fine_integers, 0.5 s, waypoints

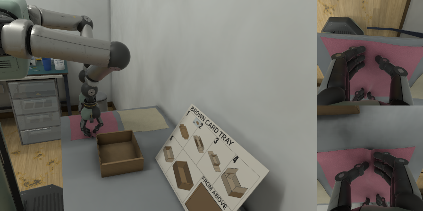R 344 -44 16, 0 0 -100, -100 4 0, 10, tips 0 -11 141, 23 17 144, 0 16 144, -23 16 144. L 354 130 18, 0 -1 -100, 100 -5 0, 23, tips 0 21 144, 23 -19 146, 0 -20 146, -23 -20 146. Base. Camera 228 -1029 670, 39 80 -45, 91 -40 8
34448,-4391,1618,-21710,22706,82,973,0,-1119,14054,2303,1667,14438,0,1624,14450,-2303,1645,14447,35409,13002,1787,22695,21667,-70,2276,0,2095,14431,2303,-1936,14582,0,-1951,14616,-2303,-1981,14630,0,0,0

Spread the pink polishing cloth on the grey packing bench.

34485,-4339,1603,-21691,22690,51,2596,0,-2088,14506,2303,2185,14801,0,2250,14750,-2303,2072,14753,35486,13038,1772,22677,21650,-53,0,0,520,13926,2303,-1113,14369,0,-1020,14433,-2303,-1072,14412,0,1,3
